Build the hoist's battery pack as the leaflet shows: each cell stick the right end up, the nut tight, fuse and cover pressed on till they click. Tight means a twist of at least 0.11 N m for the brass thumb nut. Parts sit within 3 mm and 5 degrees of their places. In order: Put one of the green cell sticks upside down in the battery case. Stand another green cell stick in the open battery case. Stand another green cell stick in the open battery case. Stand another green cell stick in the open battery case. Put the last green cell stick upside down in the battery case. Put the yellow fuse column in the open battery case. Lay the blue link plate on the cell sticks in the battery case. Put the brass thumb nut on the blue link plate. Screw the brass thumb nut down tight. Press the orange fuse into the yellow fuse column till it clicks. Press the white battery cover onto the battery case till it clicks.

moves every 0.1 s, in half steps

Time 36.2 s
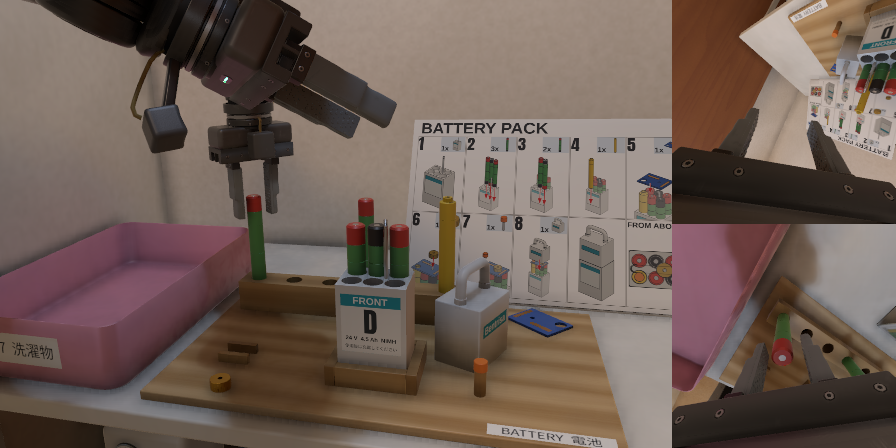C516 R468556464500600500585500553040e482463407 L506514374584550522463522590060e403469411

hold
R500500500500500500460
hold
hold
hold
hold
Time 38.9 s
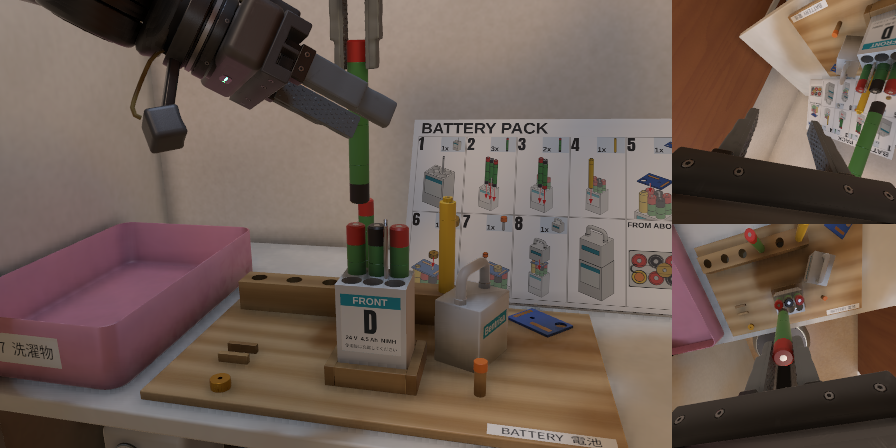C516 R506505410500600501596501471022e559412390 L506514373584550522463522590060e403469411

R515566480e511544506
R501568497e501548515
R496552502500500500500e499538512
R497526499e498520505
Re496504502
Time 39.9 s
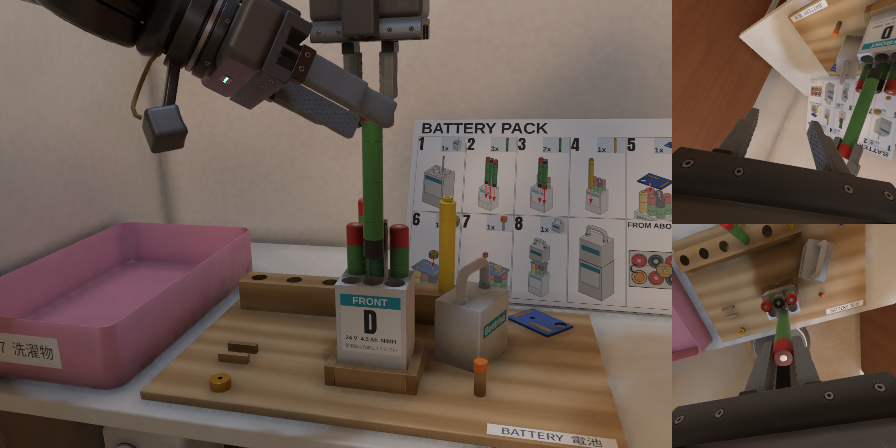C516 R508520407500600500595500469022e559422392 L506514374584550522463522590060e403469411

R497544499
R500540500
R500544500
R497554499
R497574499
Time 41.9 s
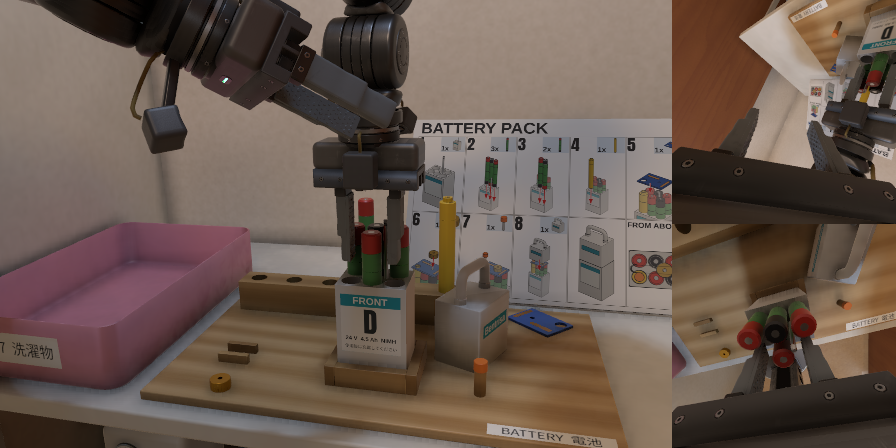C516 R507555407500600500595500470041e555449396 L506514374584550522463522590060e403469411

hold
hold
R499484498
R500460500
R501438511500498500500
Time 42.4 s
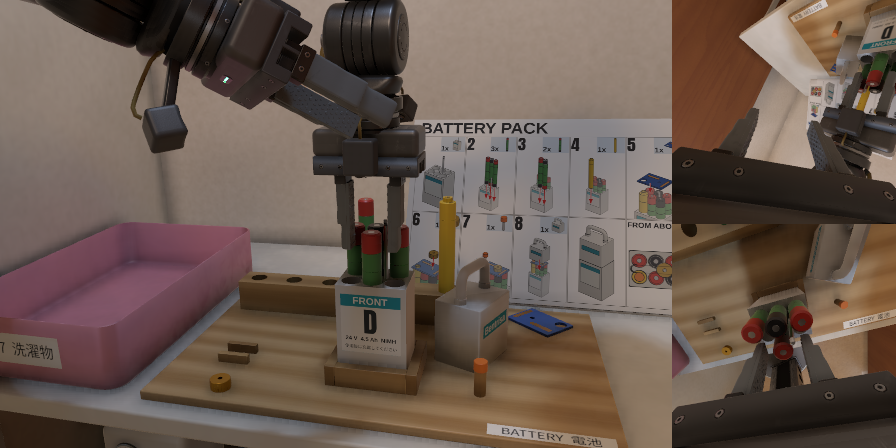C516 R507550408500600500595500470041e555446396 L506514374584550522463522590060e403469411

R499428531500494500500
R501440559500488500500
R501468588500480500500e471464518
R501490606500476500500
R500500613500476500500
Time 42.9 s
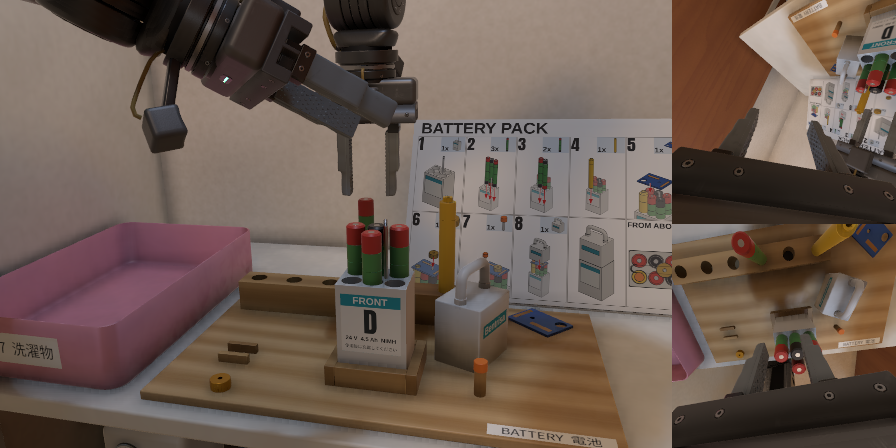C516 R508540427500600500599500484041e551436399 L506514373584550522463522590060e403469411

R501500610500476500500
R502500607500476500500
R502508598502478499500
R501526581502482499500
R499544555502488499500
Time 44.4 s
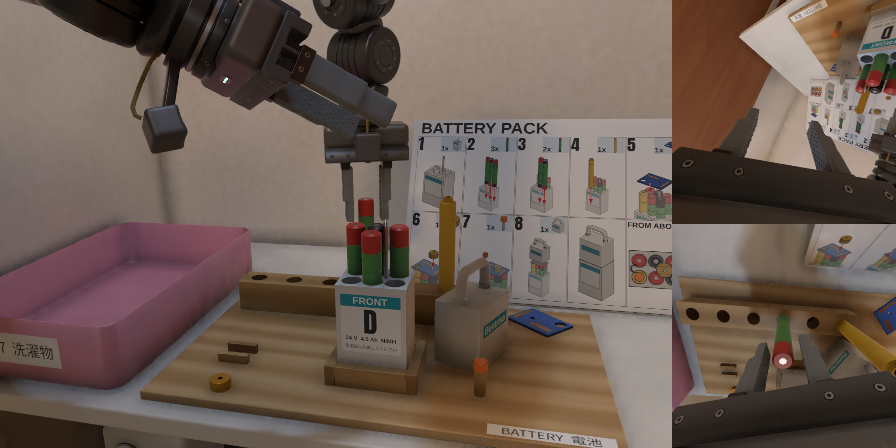C516 R508556453500600500600500504029e530451407 L506514373584550522463522590060e403469411

hold
hold
R499494498
R499472498
R498440501499498503500
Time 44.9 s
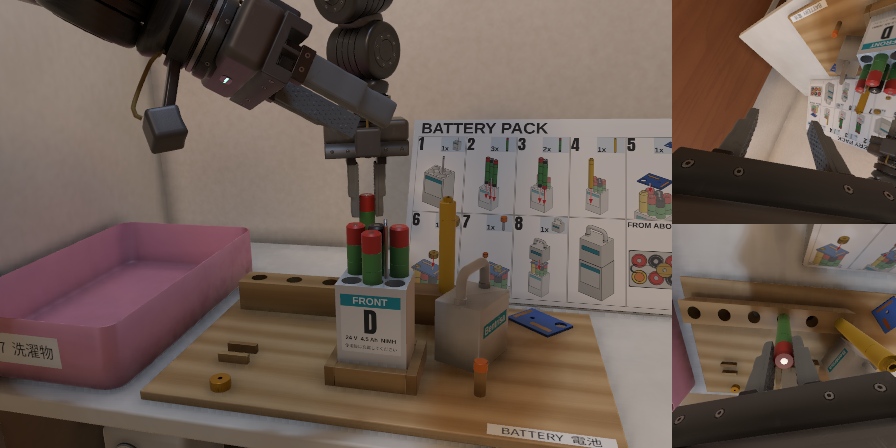C516 R508553453500600500600500504021e531450407 L506514374584550522463522590060e403469411

R498408501497498504500
R497388499497498504500
R499380498497498504500
R500380496495498504500
R507384488495496504500
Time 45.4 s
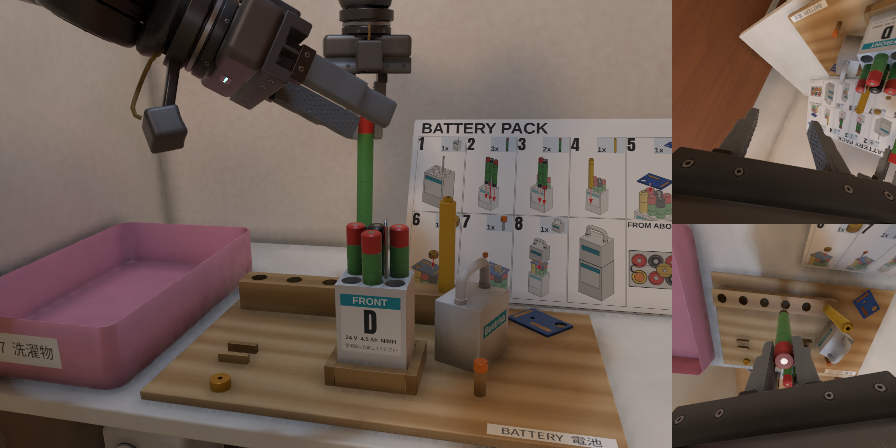C516 R508525452497600497600504506021e537432406 L506514374584550522463522590060e403469411

R519392475495496504500
R542412454494496507500
R561432432493496508500
R573448420493496508500e592462437
R573454415493494508500e588468432
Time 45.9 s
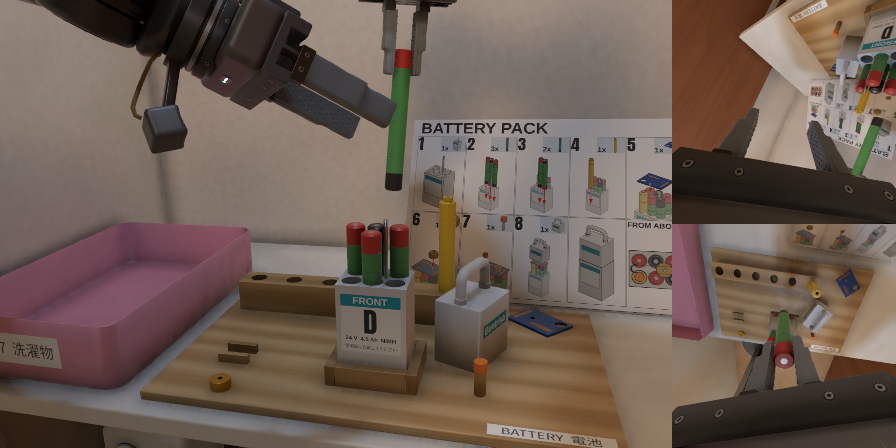C516 R521506438491599492599510509021e554418395 L506514374584550522463522590060e403469411

R572458413493494508500e585474427
R567462411492494511500e583482422
R554478402489492514500e578496421
R537498390486490518500e571512425
R514518383484488523500e563528431
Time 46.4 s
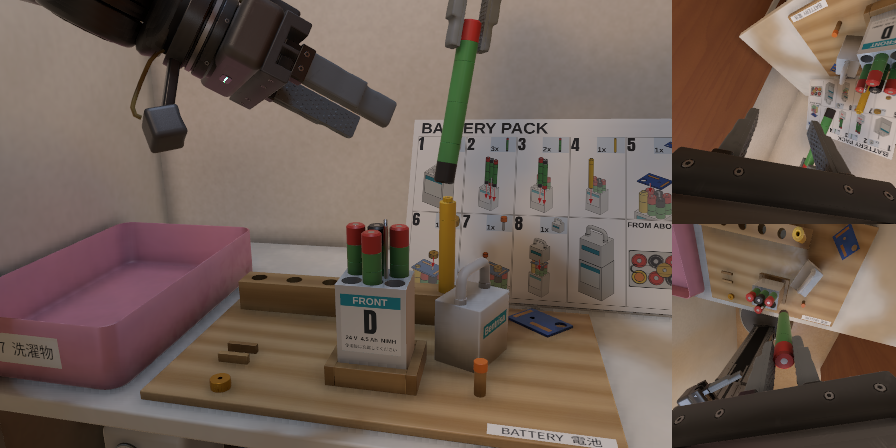C516 R534501413480597483596522515021e575415375 L506514374584550522463522590060e403469411

R494532384481486526500e555538439 L503502501
R483540384480484527500e546542447 L515510504
R478538391481484526500e538542454 L531520510
R464526404485488525500e525536464 L544526513
R450510422487490519500 L548526513
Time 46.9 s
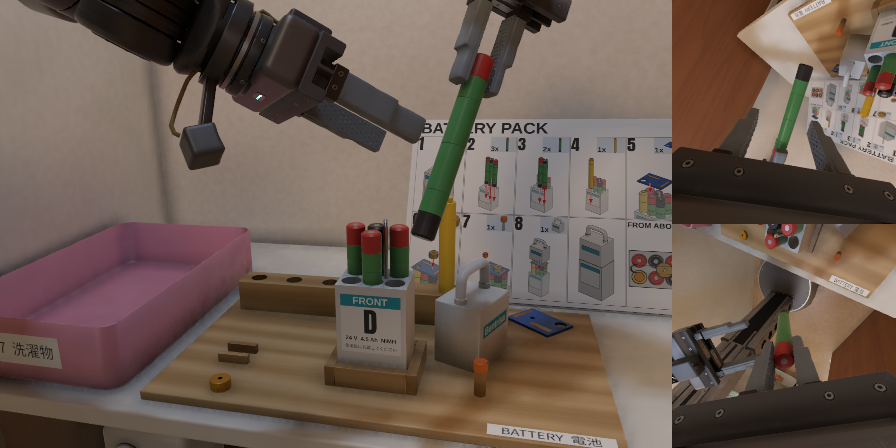C516 R528509387463587467587545521021e586425362 L513518376584550522463522590060e406470409

R447496448491494513500 L542524509
R452488472494496507500 L528520509
R470490492 L513510505
R486494498
R498498501499500503500
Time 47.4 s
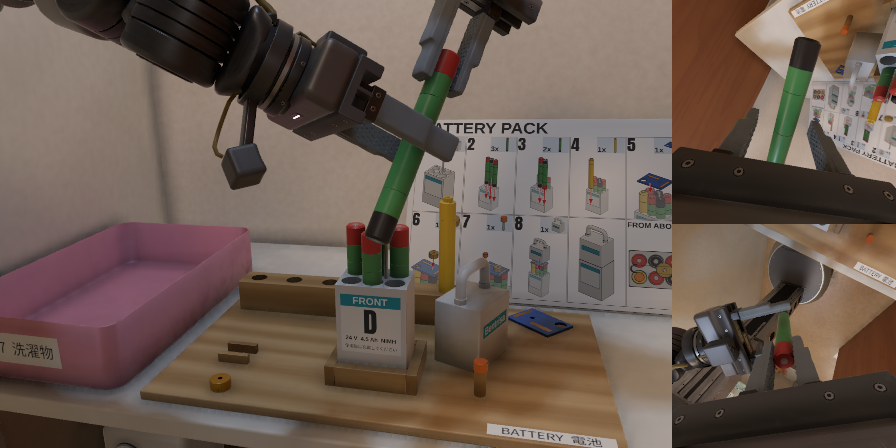C516 R520507381460584463584549522021e586426362 L519521377584550522463522590060e411472406

hold
hold
hold
L498500501500498500460
L498500501500500500460
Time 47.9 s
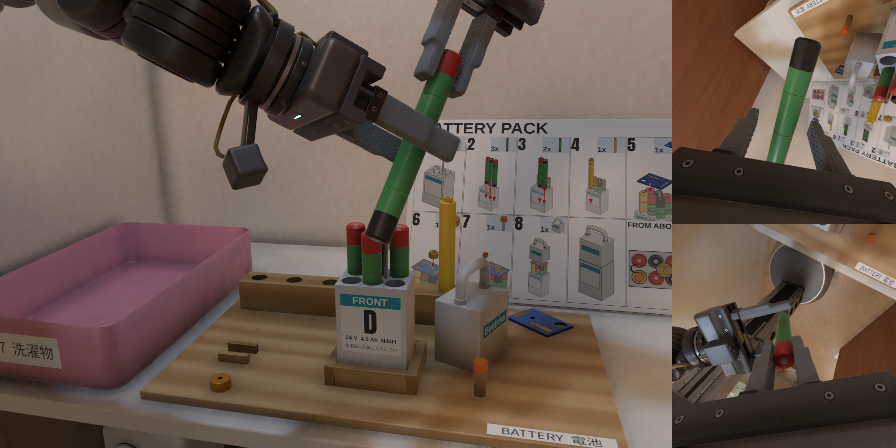C516 R521508381460584463584550522021e586426362 L519521377583550522462522590060e411472406

R497498499 L499500498500500500460
L500498500500500500460
L499500498500500500460
hold
hold
hold
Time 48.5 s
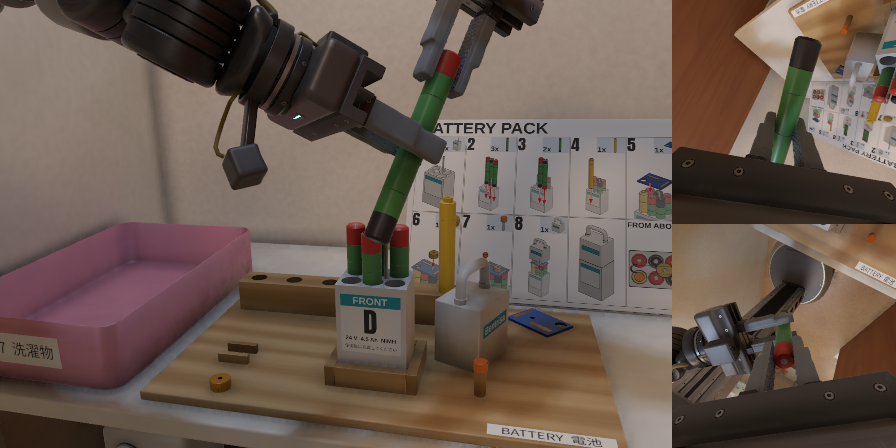C516 R521508381460584463584550522021e586426362 L519521377584550522463522590021e411472406

hold
hold
R500500500500500500521
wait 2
L500496500
hold
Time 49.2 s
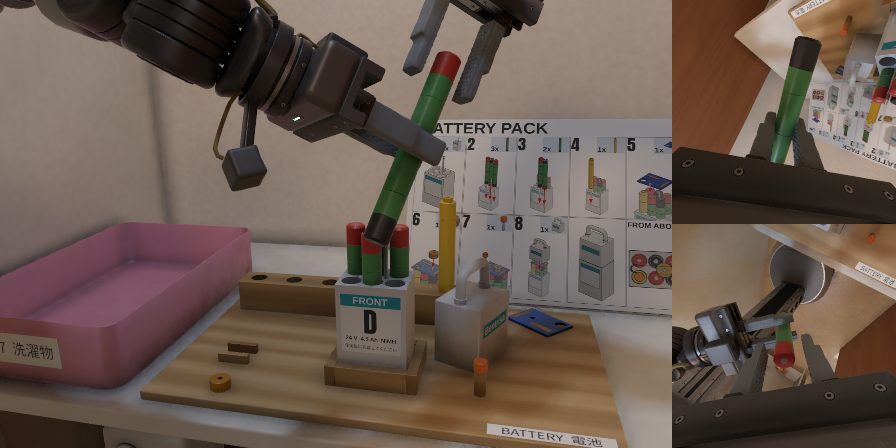C516 R521508381460584463584550522042e586426362 L519522377583550522463522590021e411472406

hold
L500498500487492495500
L500498500466478489500
L497500499441464483500
L497498499419452478500
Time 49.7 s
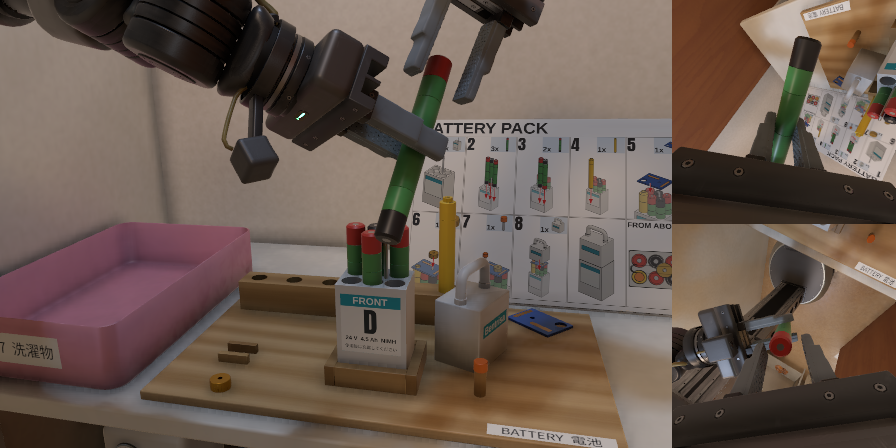C516 R521508381460584463584550522042e586426362 L519522377584550522453543577021e408480404

L497498499407444475500
L497498499401440473500
R500498496 L500500500403440472500
R503496492 L500498500401440472500
R504496489 L500498500401440472500
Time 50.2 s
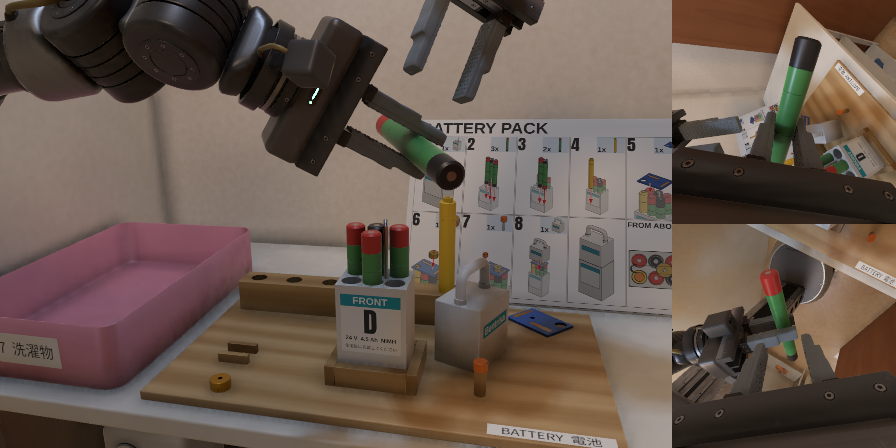C516 R521507381460584463584550522042e586426361 L519522377584551522451586489021e400506387

L499498498401440473500
L499498498401440473500e503550426
L499498498403440472500e503524463
L500498500403440472500e500504496
L500500500401440473500e501500497
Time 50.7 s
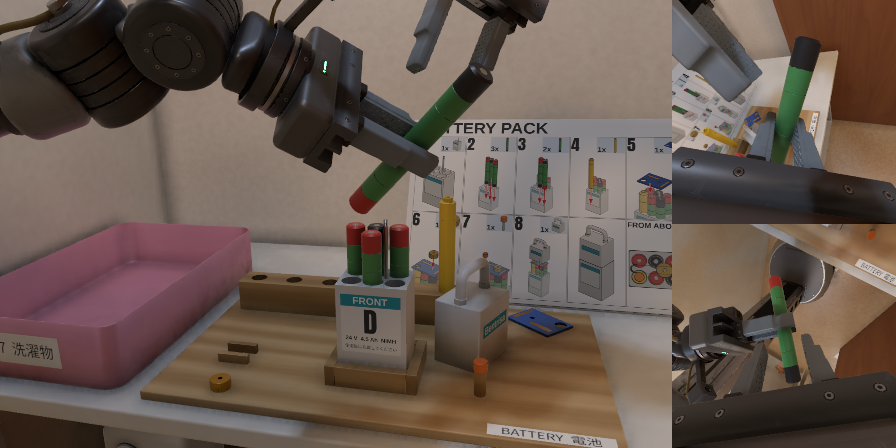C516 R521507380460584463584550522042e587427361 L519522377584550522498544410021e399517371

L498498501404442474500e500498504
L499498498409446474500e499500503
L499498498432460481500e500500500
L499498498464478490500
hold
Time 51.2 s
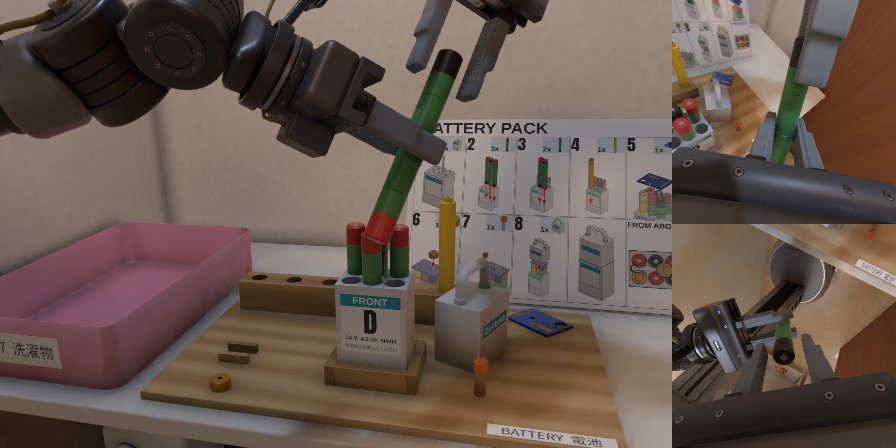C516 R521507380460584463584550522042e587426361 L519521377583550522537478410021e399517371

hold
hold
L498500501
R500500500500500500460
R500500500500500500460
R500500500500500500462
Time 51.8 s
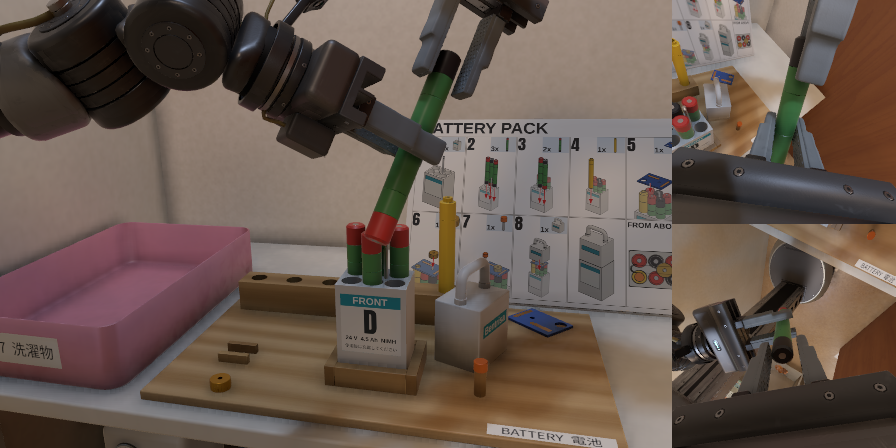C516 R521507380460584463584550522024e587427361 L519522377583550522538478410021e399517371

hold
hold
hold
L499498498500500500539
hold
hold
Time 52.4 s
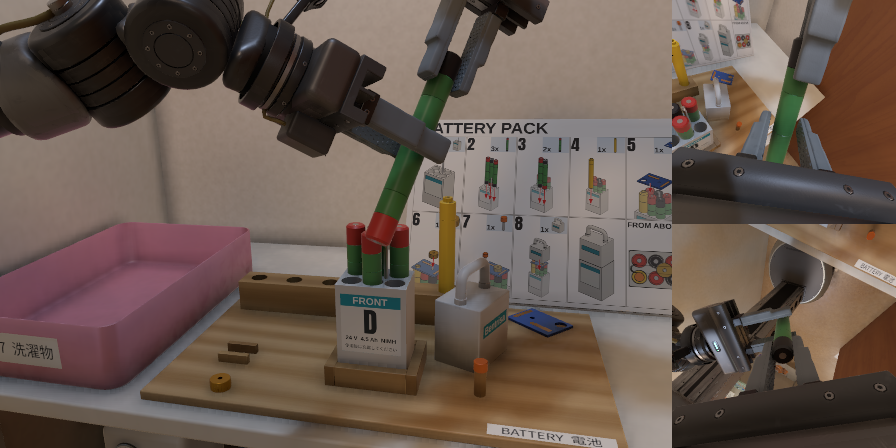C516 R521507380460584463584550522021e587427361 L519521377583550522537478410039e399517371

R497498499 L498500501
hold
hold
L489494496
L472484493
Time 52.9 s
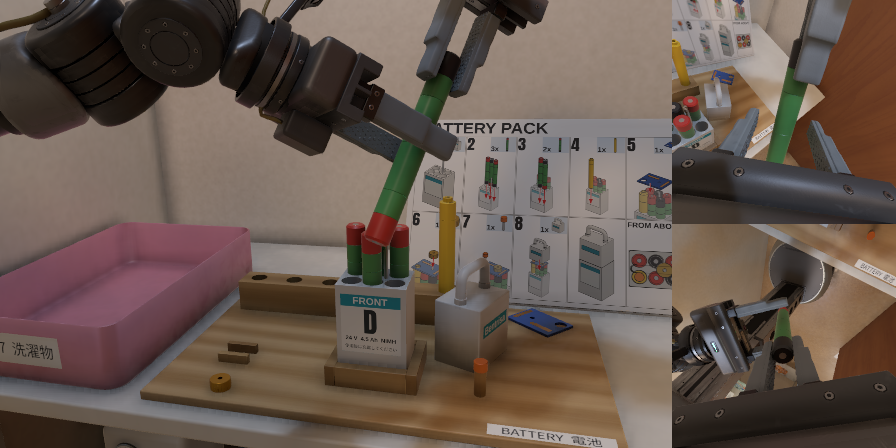C516 R521507380460584463584550522021e587427361 L518521376583550522538478410060e399517371

R503498505505498496500 L454472486
R510494517515494489500 L442462481e468510497
R506492532526486479500 L447460467
R495492546535480470500 L464460451
R483496559541478465500e454454561 L481468445
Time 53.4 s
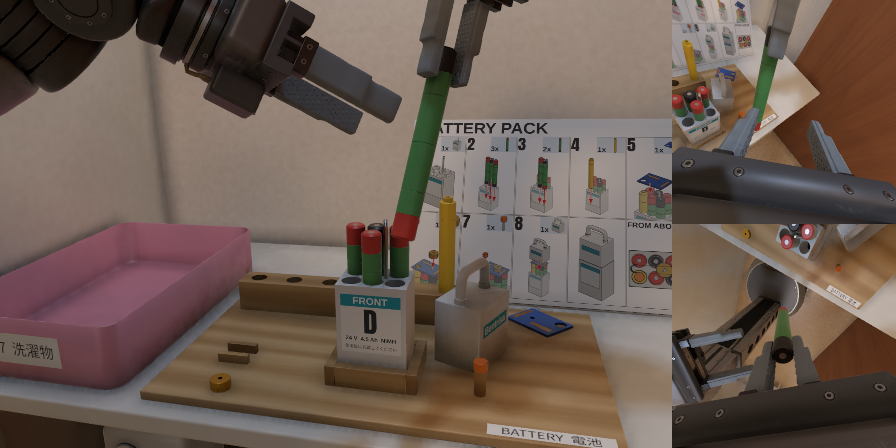C516 R522507387478595477587529539021e584422365 L506511368583550522538478410060e393520368

R478500570547476463500 L490474454
R471518575538480469500 L495484471
R468544573524488480500
R472558557511494490500
R485556534
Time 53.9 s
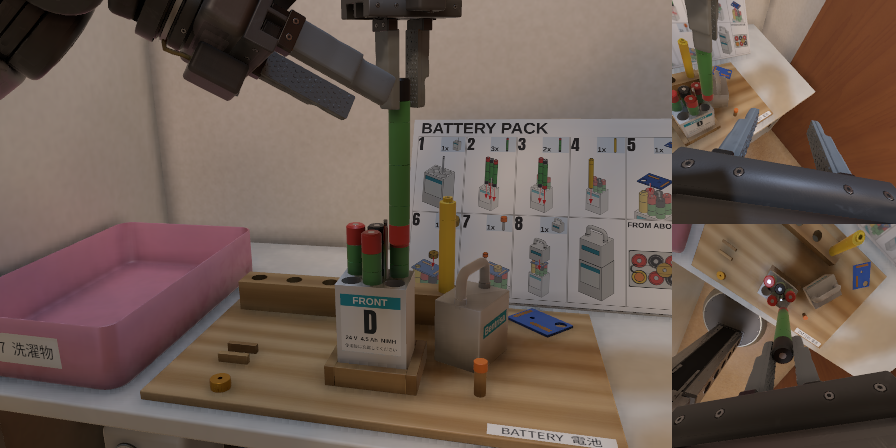C516 R515515404500600500584500554021e568420384 L505509364583550522538478410060e395521367

R495538513
R500516500
hold
hold
hold
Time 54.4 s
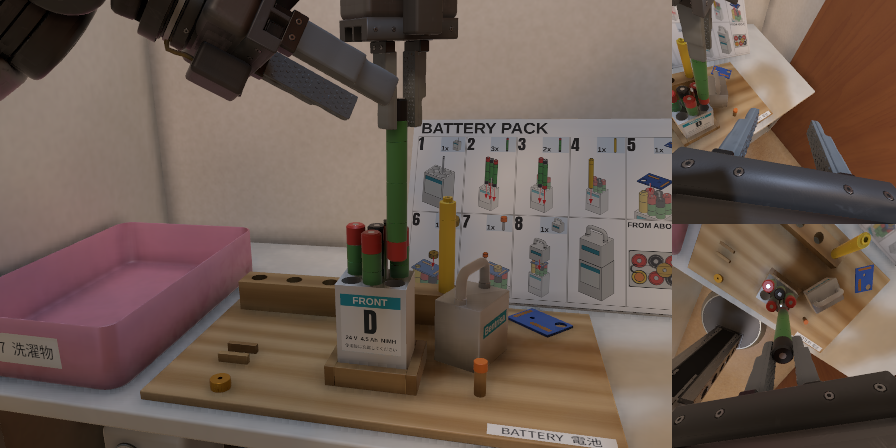C516 R515519405500600500584500554021e567423387 L505509363583550522538478410060e395521367

hold
hold
hold
hold
L500500500
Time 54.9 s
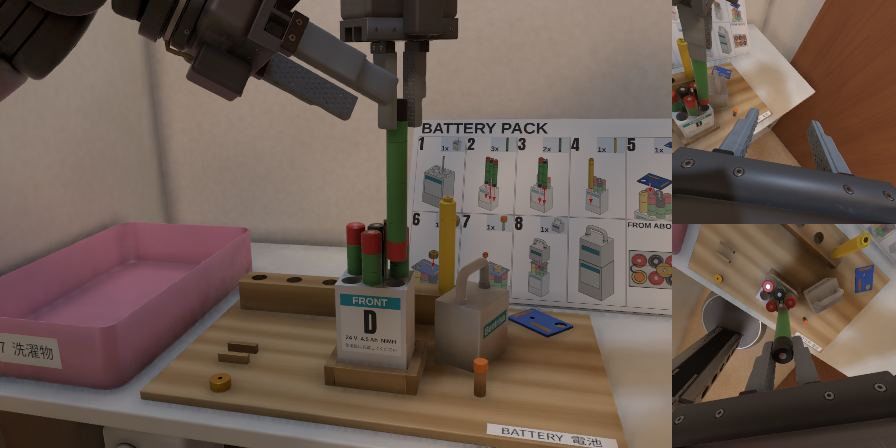C516 R515519405499600500584501554021e567423387 L506509364583550522538478410060e395521367

hold
hold
hold
R498518501
R496536502
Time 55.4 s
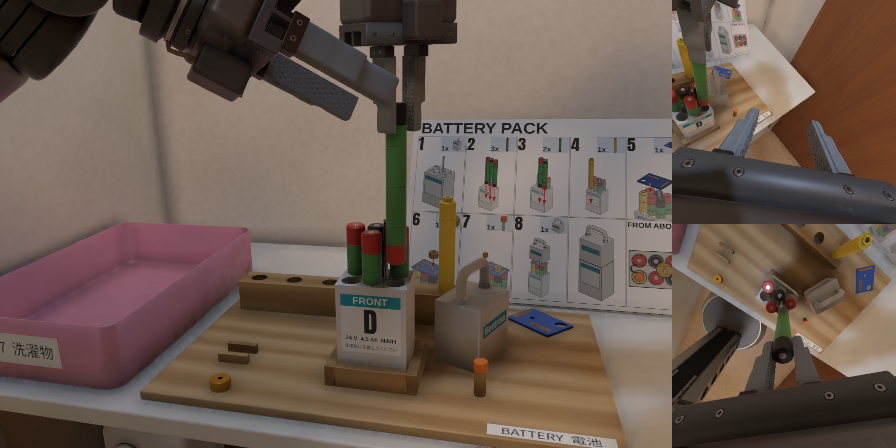C516 R515521405500600500584501554021e566424387 L506509364583550522538478410060e396521367

R496544500
R498538501
R500544500e493526510
R499556498
R499574498502500499500
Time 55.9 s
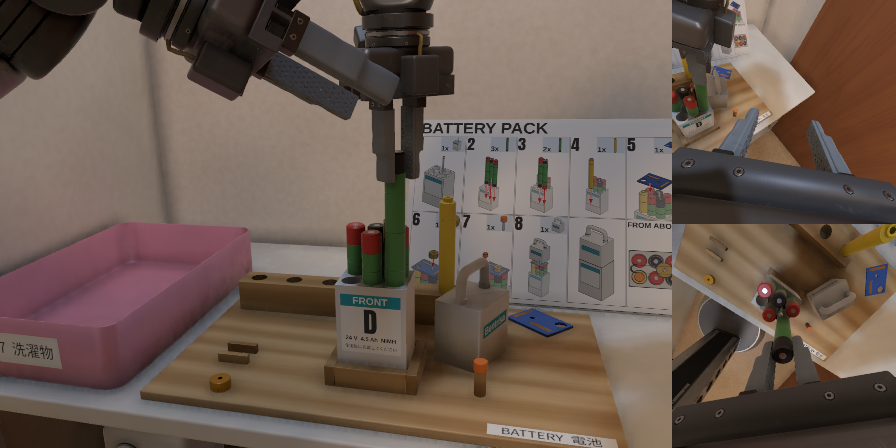C516 R514534405500600500584500554021e565432389 L506509364583550522538478410060e395519368

R499588498
R499588498
R499576498
R500556500
R498536501
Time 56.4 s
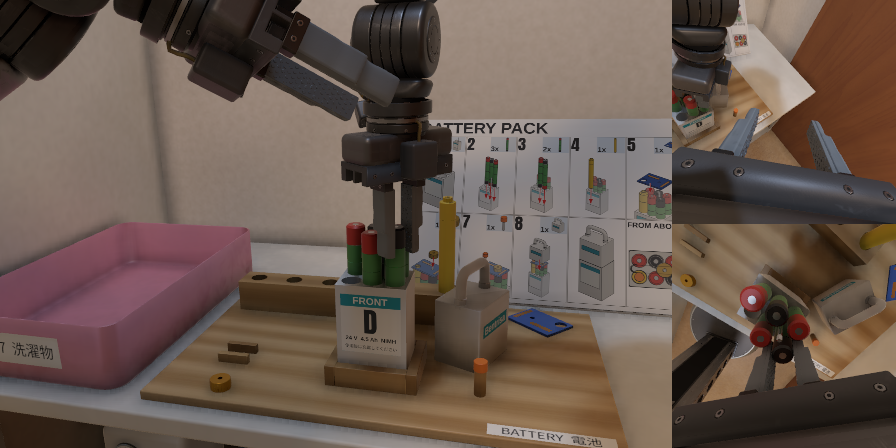C516 R514554405500600500584500554021e562448391 L506509364583550522538478410060e395519368

R499518498 Le502506495
R499504498e494498505
hold
hold
hold
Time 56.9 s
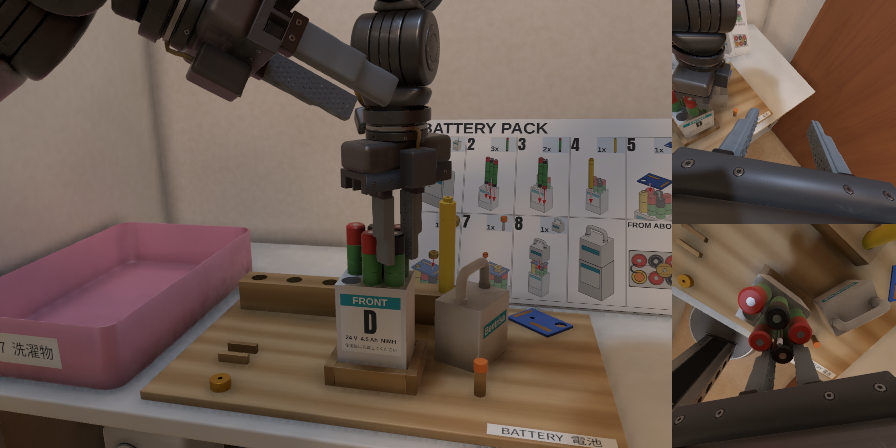C516 R514555405500600500584500554021e561448391 L506509364583550522538478410060e395521367

R500504500500500500519
hold
hold
hold
R499486498
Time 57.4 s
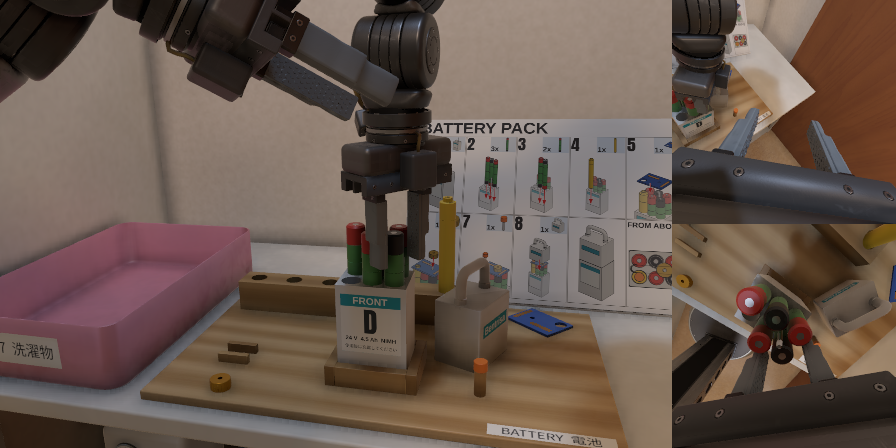C516 R514555405500600500584500554040e561449392 L506509364583550522538478410060e395521367

R499460498
R504436509500494500500
R513426527500486500500
R525438553499474498500
R536466578499460498500
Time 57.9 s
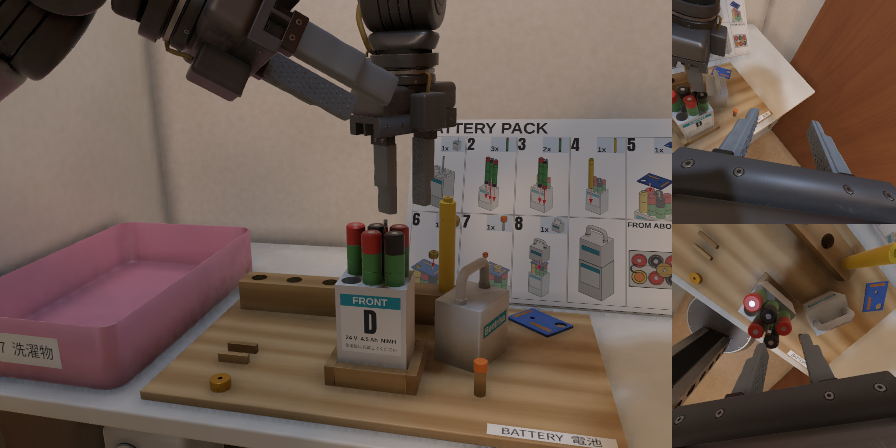C516 R518541412500600500577499564040e564439390 L506509364583550522538478410060e395521367

R545488596500450500500
R548496601500448500500e484482514
R547496600500448500500e474484521
R547496600500448500500e464492526
R540504590500454500500e458502528
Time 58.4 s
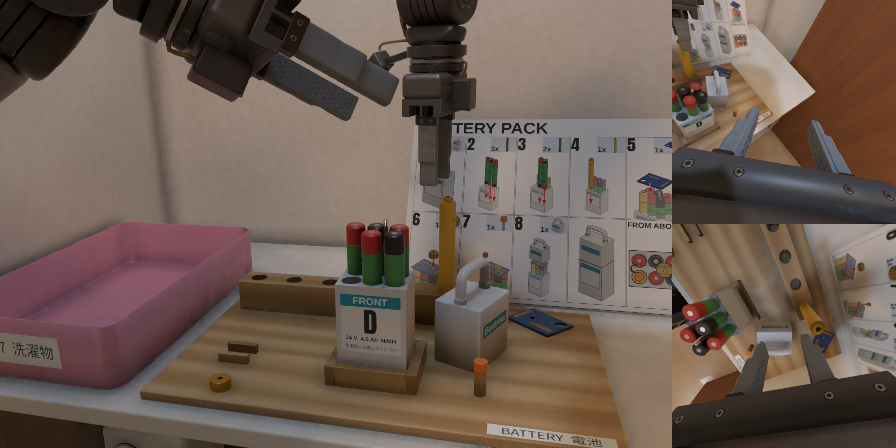C516 R530540437500600500541501591040e559435394 L506509364583550522538478410060e395520367

R533522575502462499500e462522527
R523544549502474499500e472546520
R513560523
R504560505500496500500
R501552497
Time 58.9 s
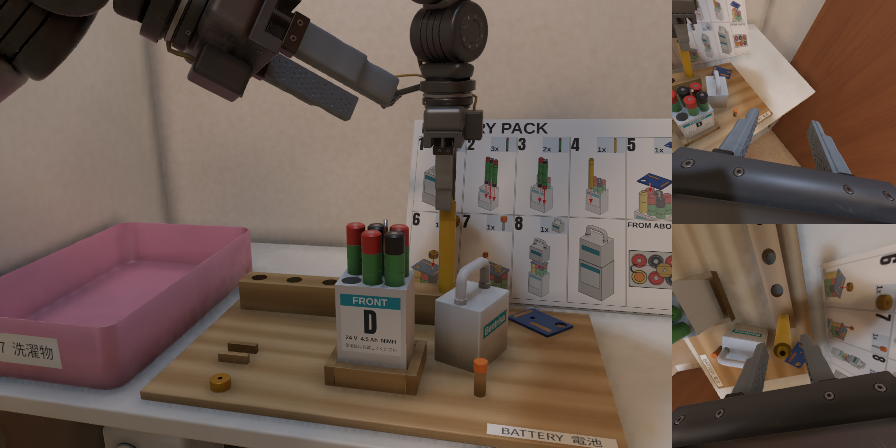C516 R534551446499600499526501597040e551444399 L506509364583550522538478410060e395520367

R497534499
R497518499
hold
hold
hold
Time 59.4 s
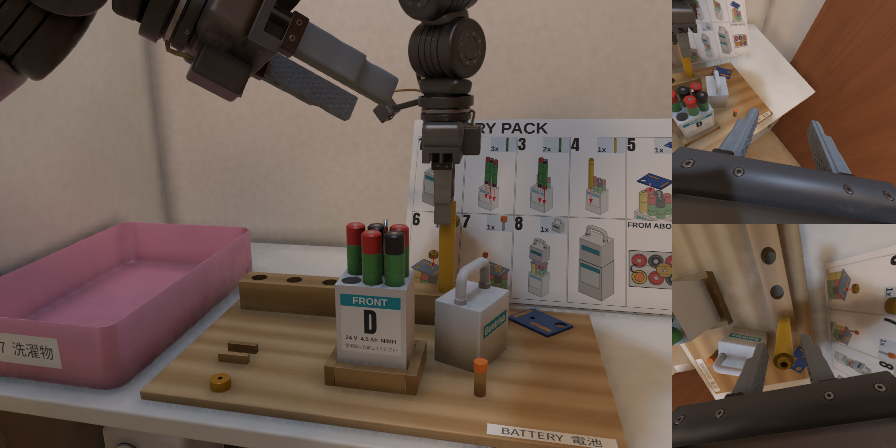C516 R534555446500600500526500597040e550448400 L506509364583550522538478410060e395520367

R497498499
hold
hold
R497500499
hold
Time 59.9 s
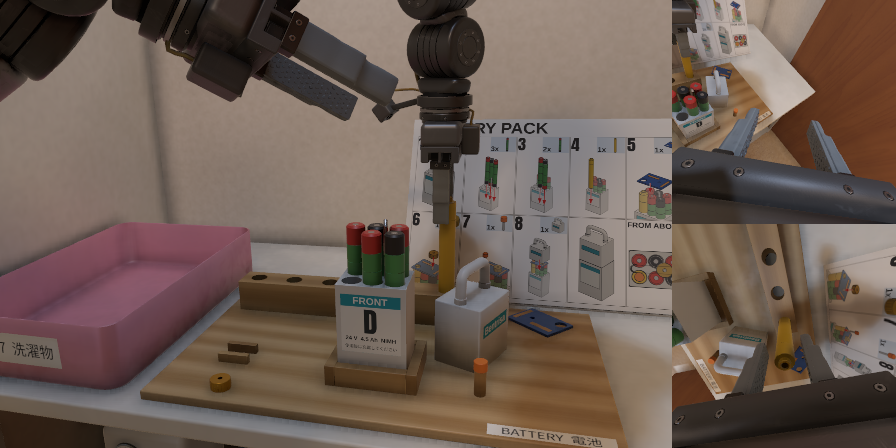C516 R533555446500600500526500597040e550447400 L506509364583550522538478410060e395520367

hold
hold
R500500500500500500460
hold
hold
hold
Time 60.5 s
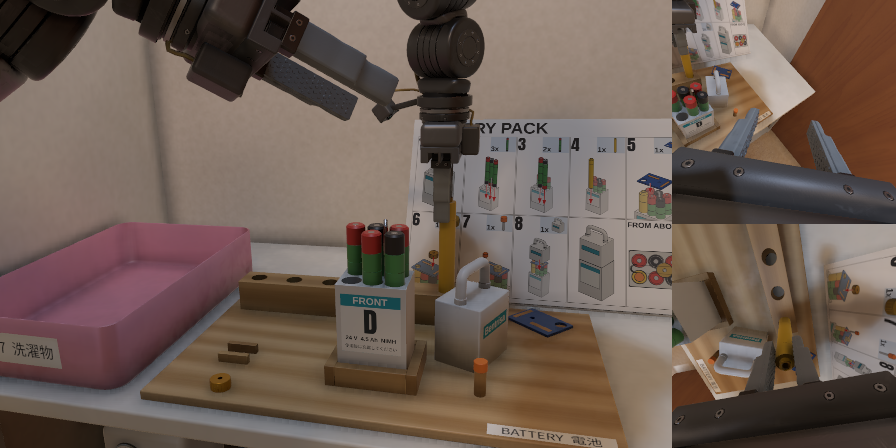C516 R533555446500600500526500597021e550448400 L506509364583550522538478410060e395520367

hold
hold
R499486498
R499460498500498500500
R500430500500496500500
R499408498500494500500
